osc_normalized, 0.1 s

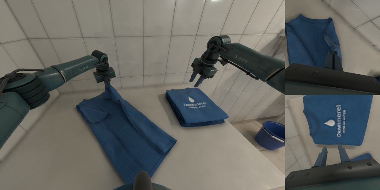R 618 -288 1024, 24 8 -97, -92 -30 -25, 34. L 695 228 960, 34 9 -94, 52 -85 11, 3. Base. Head 0 36. Camera 117 0 1302, 81 0 -59, 0 -100 0

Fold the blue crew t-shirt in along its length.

[0.000, 0.000, 0.000, 0.000, 0.000, 0.000, 0.37, -0.034, 0.018, -0.019, 0.005, 0.037, -0.038, 0.93, 0.000, 0.000, 0.000, 0.000, 0.000]
